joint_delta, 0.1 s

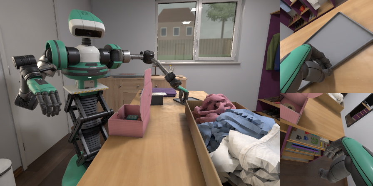R joints 15 32 19 121 49 -96 -14, 459 -342 937, 3 -1 -100, 93 35 2, 36, tips 14 21 124, 21 72 125, 4 73 125, -12 73 122, -27 75 109. L joints 102 71 -121 91 50 -65 102, 515 506 818, 1 0 -100, -44 -90 -1, 0, tips 16 -40 124, 21 -53 125, 5 -53 125, -12 -52 121, -28 -50 109. Torso joints 243. Base. Camera 1120 -455 1131, -73 65 -21, 66 75 -1

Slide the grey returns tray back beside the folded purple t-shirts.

R501500498500499499501501t500500500i500501500m500501500r500501500l500500500 L490521506452512568411501t502474489i499513495m500505497r500502499 B500500500
